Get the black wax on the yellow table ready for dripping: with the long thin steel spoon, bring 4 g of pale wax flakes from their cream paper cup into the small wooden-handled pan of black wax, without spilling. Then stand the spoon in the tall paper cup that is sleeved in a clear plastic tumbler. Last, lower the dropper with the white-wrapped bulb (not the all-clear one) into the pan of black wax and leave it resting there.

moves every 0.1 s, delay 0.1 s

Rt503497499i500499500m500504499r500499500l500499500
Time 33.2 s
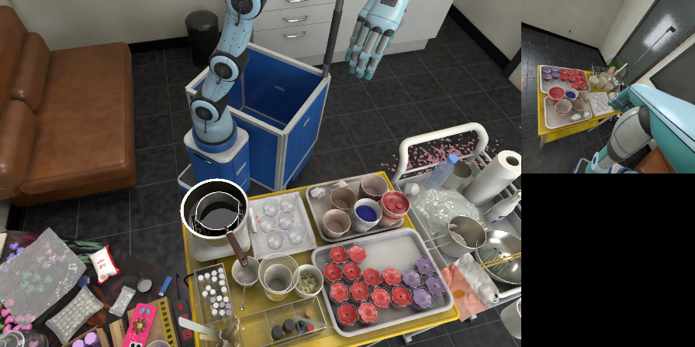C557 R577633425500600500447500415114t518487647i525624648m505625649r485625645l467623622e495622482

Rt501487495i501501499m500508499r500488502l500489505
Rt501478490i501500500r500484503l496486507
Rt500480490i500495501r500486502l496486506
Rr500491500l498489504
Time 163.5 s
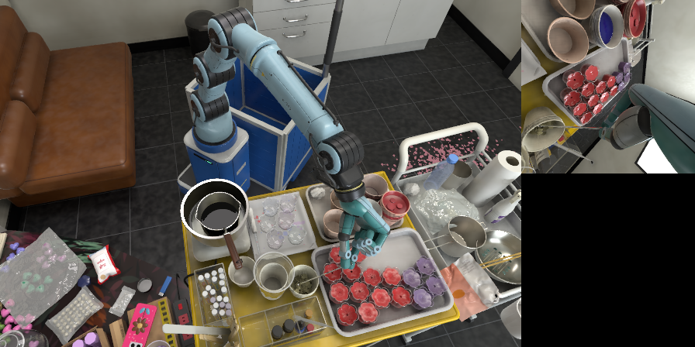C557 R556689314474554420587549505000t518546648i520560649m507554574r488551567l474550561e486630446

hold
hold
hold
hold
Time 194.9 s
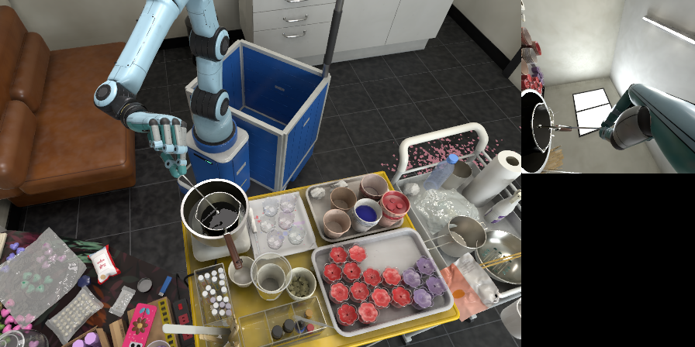C557 R459653354532538413578437501000t518547647i520560649m507554574r488551567l474550561e456617497

hold
hold
hold
hold
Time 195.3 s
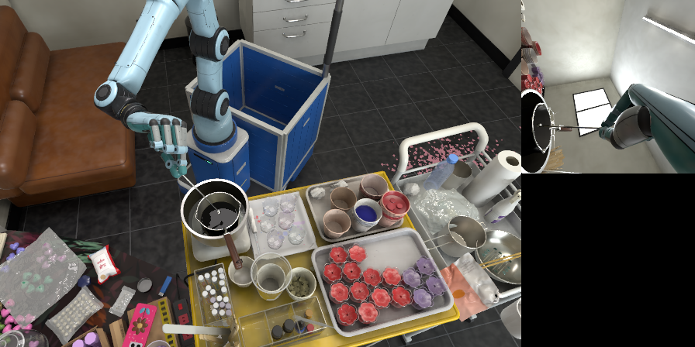C557 R459653354532538413578437501000t519547648i520560649m507554574r488551567l474550561e455617497

hold
hold
R521483499501498511500
R543467498502496522500
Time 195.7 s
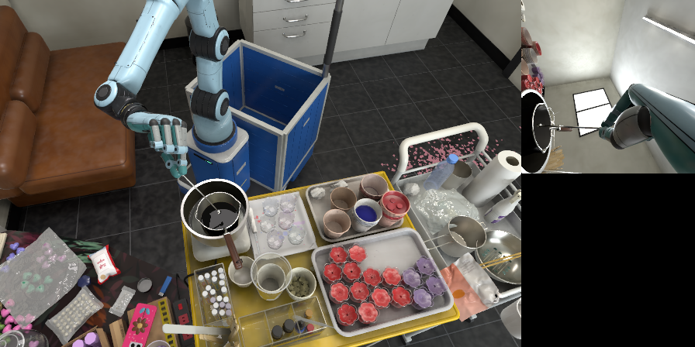C557 R459653354532538413578437501000t519547648i520560649m507554574r488551567l474550561e455617497

R562458499502494530500
R570462500503494533500
R577472504502494531500
R583482506502495529500
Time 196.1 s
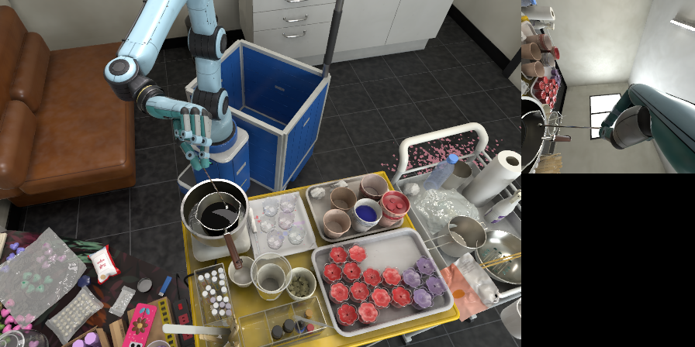C557 R476643353525549416592461505000t519547648i520560649m507554574r488551567l474550561e456616503

R587491508501495526500
R588496505501494525500
R582502493501495522500
R575507478501495519500
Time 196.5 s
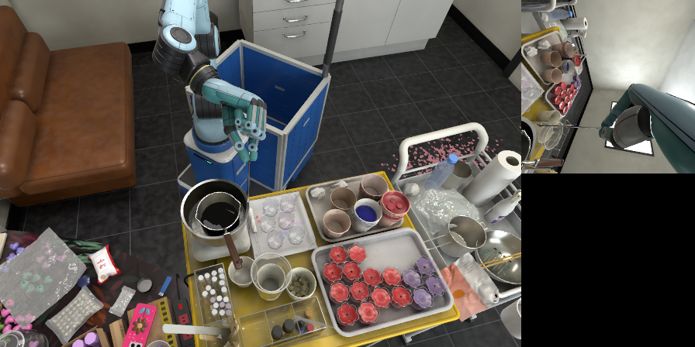C557 R502640355512557419599492509000t519547648i520560649m507554574r488551567l474550561e453616504

R567513459501496516500
R560517445500496513500
R556520435500497512500
R553523432500497511500
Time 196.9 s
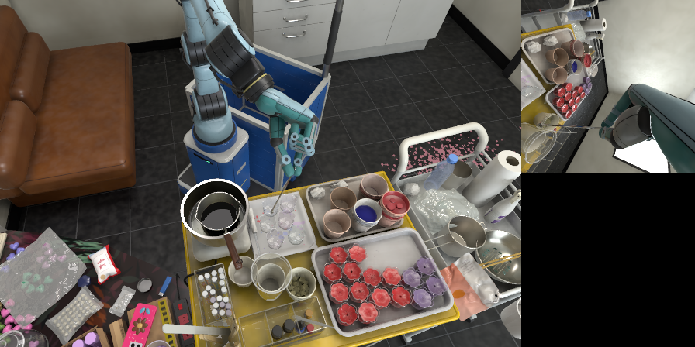C557 R524643344504560420598512514000t519547648i520560649m507554574r488551567l474550561e457615485

R550525433501497510500
R544528437501497508500
R531534449501498503500
R517540463501499498500
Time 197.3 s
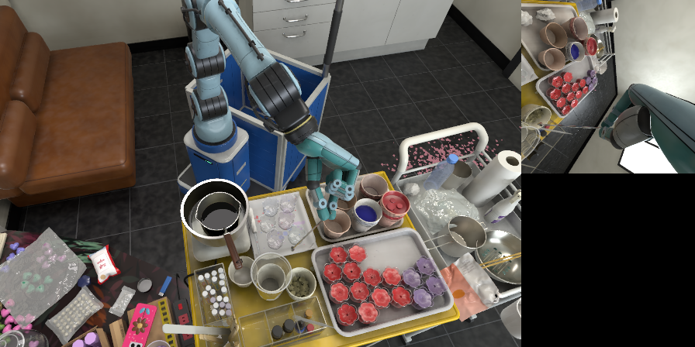C557 R540651323499561421596523517000t519547648i520560649m507554574r488551567l474550561e470621459

R501546478501499493500
R490550489502500489500
R485550495502500487500
R484545497502500487500
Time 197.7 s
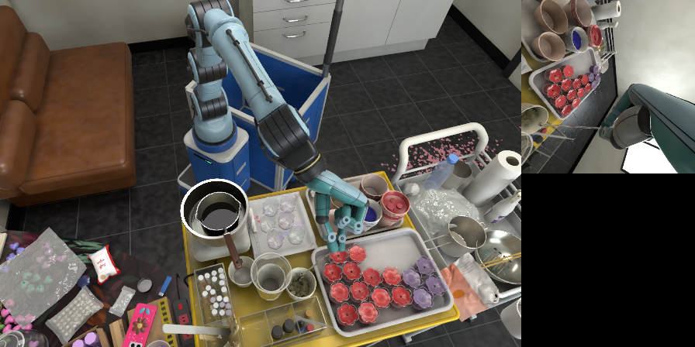C557 R544665313503563422597519519000t519547648i520560649m507554574r488551567l474550561e472625450

R489537498502500490500
R493529499501500493500
R498522500
R500517500
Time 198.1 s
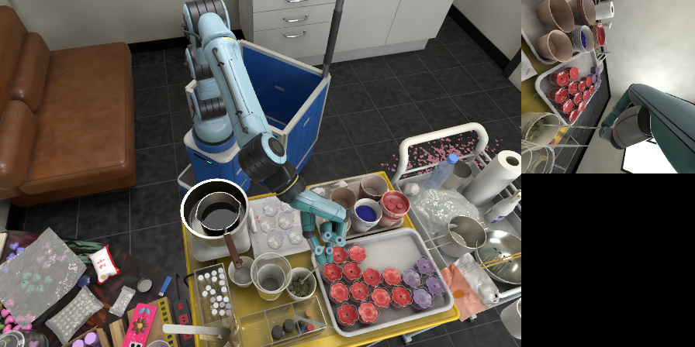C557 R540678313511564424598506519000t519547648i520560649m507554574r488551567l474550561e469625450

R503512501
R506508502
R508504502
R509502502
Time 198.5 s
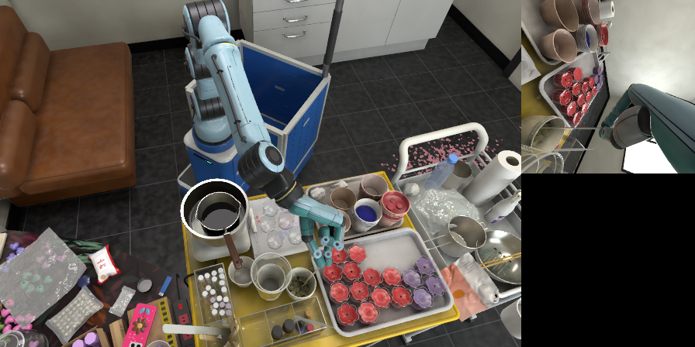C557 R541682313511564424598505519000t519547648i520560649m507554574r488551567l474550561e470626450

R510501502
R510501503500500501500
R510502503499500503500
R510502504499500505500
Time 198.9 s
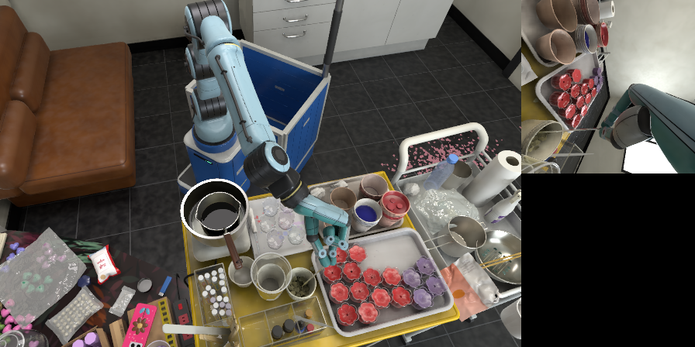C557 R544683313511564424598505519000t518547648i520560649m507554574r488551567l474550561e471626450

R509503503499500507500
R509503503499500507500
R509504503498500508500
R508505504498500508500
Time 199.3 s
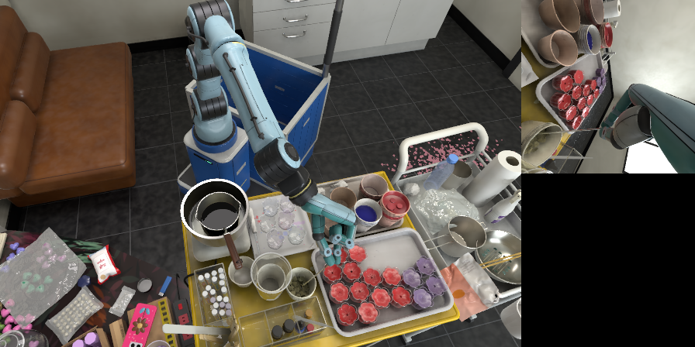C557 R547684314507563423598512519000t518547648i520560649m507554574r488551567l474550561e472626450

R508505504498500508500
R508505504498500508500
R507505503498500508500
R507504502498500508500
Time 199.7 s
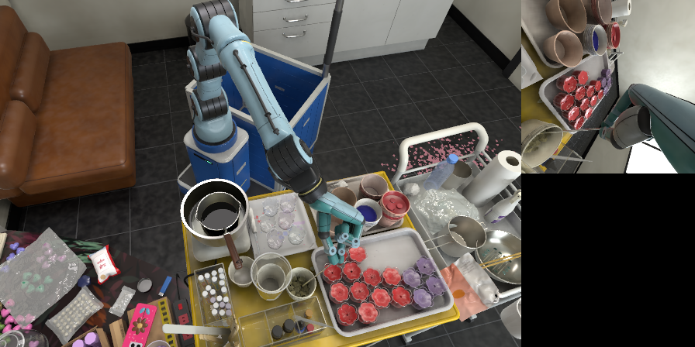C557 R549686316501562422596521518000t518547648i520560649m507554574r488551567l474550561e475626450

R507504503498500508500
R506505503499500508500
R506506503499500508500
R506506502498500508500
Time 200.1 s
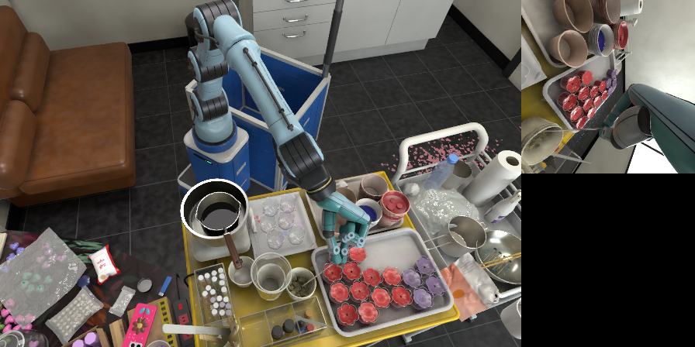C557 R551687316496560420594530518000t518547648i520560649m507554574r488551567l474550561e477626450

R506506502498500509500
R506505503498500509500
R507504503498500509500
R508502503498500509500
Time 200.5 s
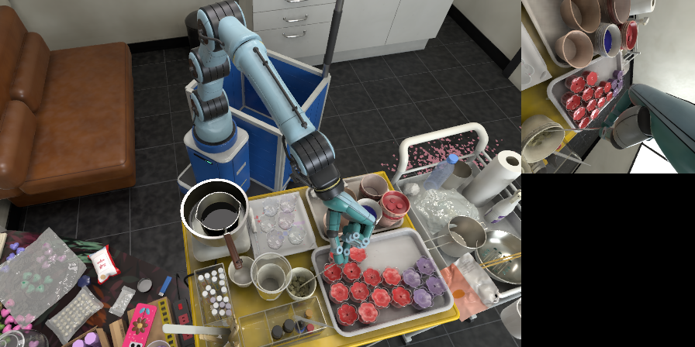C557 R553689317490558419590539517000t518547648i520560649m507554574r488551567l474550561e479627449

R508502502498500508500
R508502502498500508500
R508503502498500508500
R508503502498500508500
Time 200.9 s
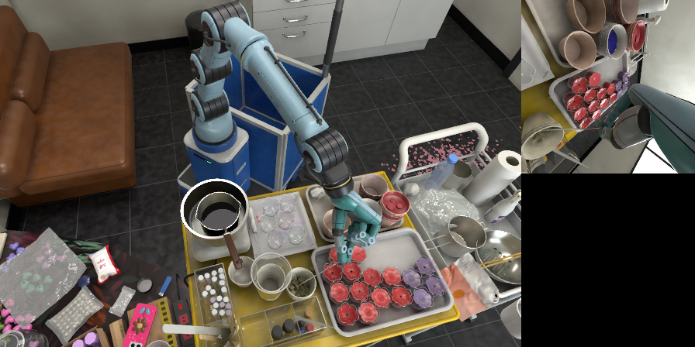C557 R555690318485555418586548517000t518547648i520560649m507554574r488551567l474550561e482628449

R509503503498500508500
R509504503498501508500
R509504502498501509500
R510504502498500509500
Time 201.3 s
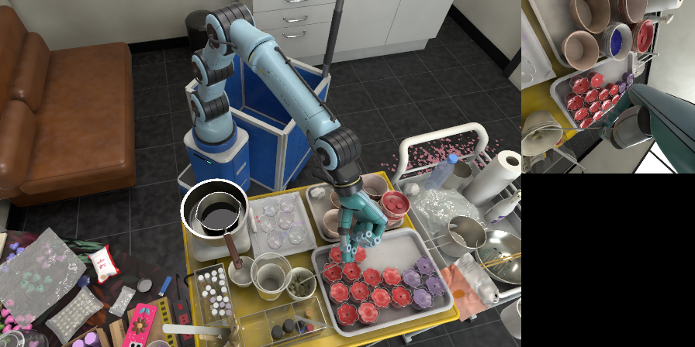C557 R557691318480552417581556515000t518547648i520560649m507554574r488551567l474550561e485629448

R511505502497500511500
R511507502497500512500
R514511502496500515500
R515514502496500518500
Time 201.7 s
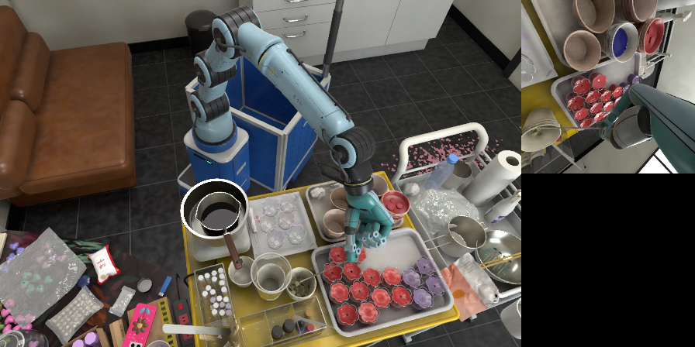C557 R560692319474547415574565514000t518547648i520560649m507554574r488551567l474550561e490631447

R516514503495500520500
R516512502495500520500
R516500501496501518500
R515490499497501514500
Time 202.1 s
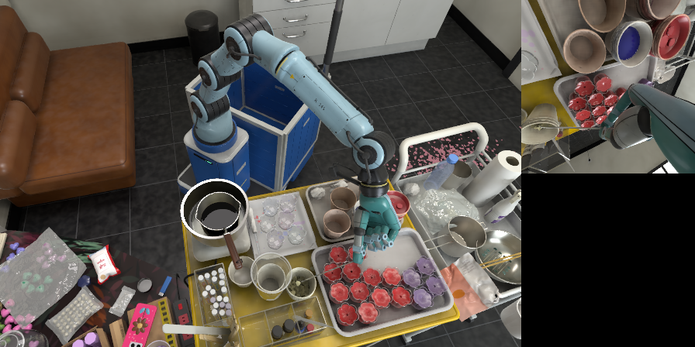C557 R565696319466536413559580510000t518547648i520560649m507554574r488551567l474550561e498635445

R510487499498501509500
hold
R502497500499500502500
hold
